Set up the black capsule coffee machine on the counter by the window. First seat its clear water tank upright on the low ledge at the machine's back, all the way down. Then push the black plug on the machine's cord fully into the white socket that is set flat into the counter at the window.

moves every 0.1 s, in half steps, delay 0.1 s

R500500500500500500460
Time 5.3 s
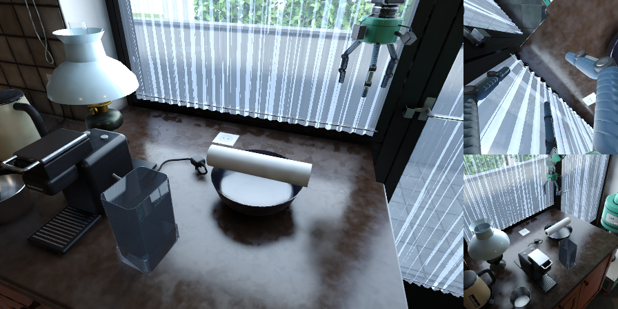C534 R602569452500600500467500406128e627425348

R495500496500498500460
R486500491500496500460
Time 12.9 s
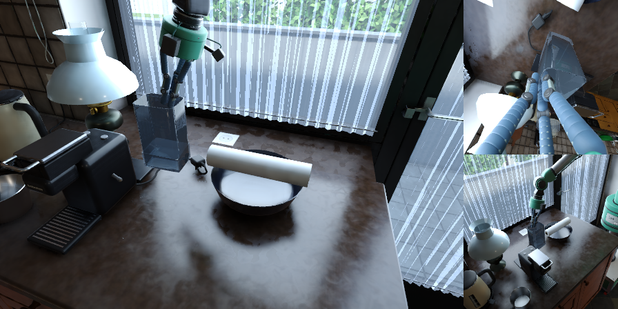C534 R460567421468594511562530427008e574441341

R501492514
hold
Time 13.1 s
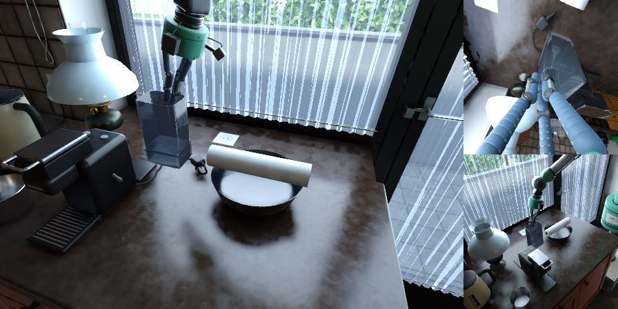C534 R461567423468594512560530426008e574441342

hold
R500496497499500502500
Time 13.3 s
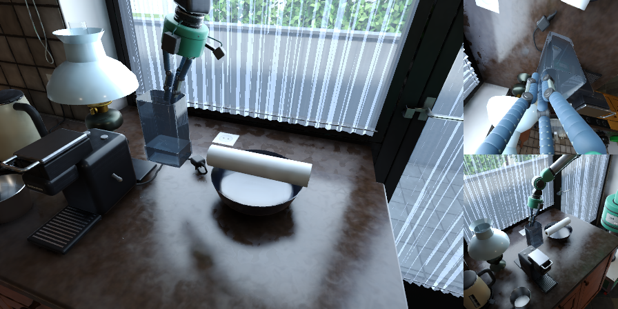C534 R461567423468594512560530426008e574441342

hold
R500496500
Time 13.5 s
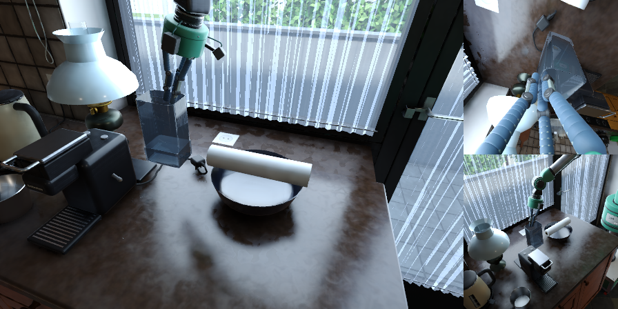C534 R460567423468594512560530426008e574441342

R492500501
R481506505
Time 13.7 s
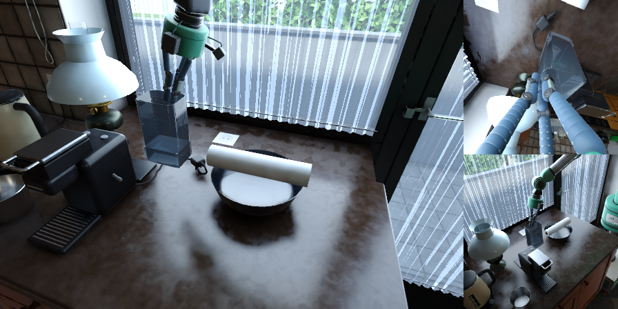C534 R460567423468594512560530426008e573441342

R461516509
R446522512
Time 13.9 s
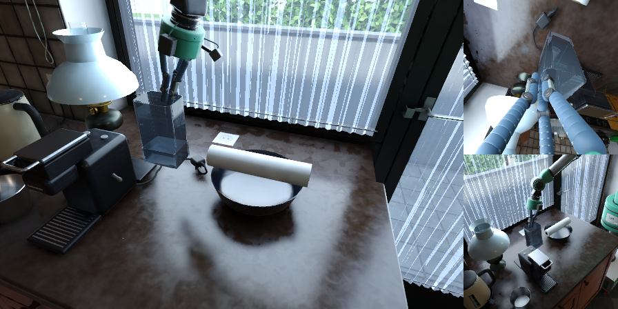C534 R456569424468594512560530426008e570444344

R436528515
R431530518
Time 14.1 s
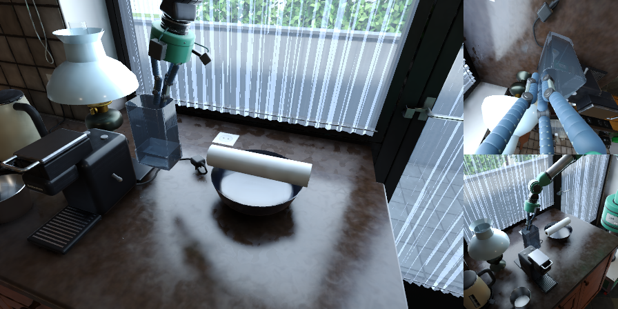C534 R449572426469594512560529426008e564450346

R431528518
R437526513
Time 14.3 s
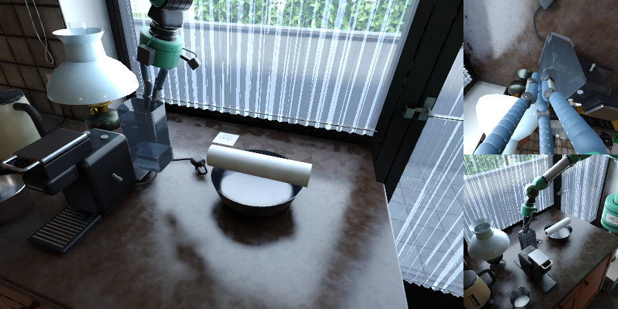C534 R441576428469594512560529426008e559456349

R453514510499500504500
R464508509
